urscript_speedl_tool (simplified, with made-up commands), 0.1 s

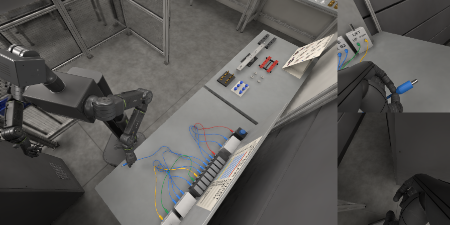R -815 1022 223, 70 71 -10, -65 58 -49, 10, tips 14 23 91, 14 55 92, 6 37 62, -8 34 55, -18 33 50. L -255 1089 173, -31 93 -18, -51 0 86, 0, tips 15 -32 90, 16 -45 91, 6 -38 54, -9 -35 49, -18 -35 44. Base. Camera 1160, 2 89 46, 100 -2 0

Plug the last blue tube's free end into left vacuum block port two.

right: speedl(in_tool([0.000, 0.000, 0.000, 0.00, 0.00, 0.00]), a=5)
right: rq_move(223)
right: set_thumb([0.000, 0.000, 0.000])
right: set_index([0.000, 0.000, 0.000])
right: set_middle([0.000, 0.000, 0.000])
right: set_ring([0.000, 0.000, 0.000])
right: set_little([0.000, 0.000, 0.000])
left: speedl(in_tool([-0.073, -0.072, -0.166, 0.15, -0.06, -0.69]), a=5)
left: rq_move(255)
left: set_thumb([0.000, 0.000, 0.000])
left: set_index([0.000, 0.000, 0.000])
left: set_middle([0.000, 0.000, 0.000])
left: set_ring([0.000, 0.000, 0.000])
left: set_little([0.000, 0.000, 0.000])
set_base([0.000, 0.000, 0.00])
